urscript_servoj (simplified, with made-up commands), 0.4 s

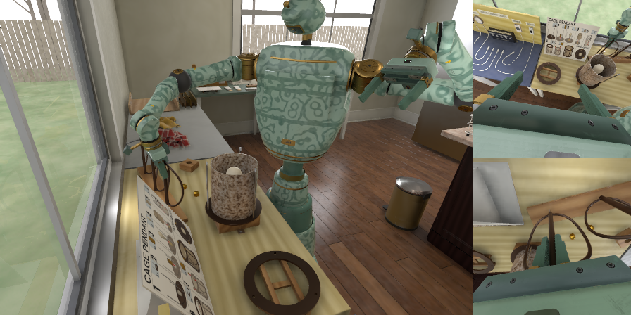R joints 84 44 -100 61 -108 96 19, 521 -359 192, -17 11 -98, -53 -84 0, 13. L joints 59 78 -20 126 -108 91 -25, 416 292 531, 59 -44 -68, -67 -73 -10, 110. Torso joints 426. Base. Camera 1175 253 698, -80 -39 -45, -44 90 2
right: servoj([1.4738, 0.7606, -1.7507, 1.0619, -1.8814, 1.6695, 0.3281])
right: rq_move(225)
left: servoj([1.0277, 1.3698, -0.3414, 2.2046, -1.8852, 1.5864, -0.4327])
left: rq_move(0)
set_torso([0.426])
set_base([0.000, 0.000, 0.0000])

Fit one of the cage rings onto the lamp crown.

right: servoj([1.6771, 0.8201, -1.7657, 1.2321, -1.9153, 1.8616, 0.3922])
right: rq_move(254)
left: servoj([1.0246, 1.3725, -0.3393, 2.2057, -1.8826, 1.5836, -0.4323])
set_base([0.000, 0.000, 0.0002])
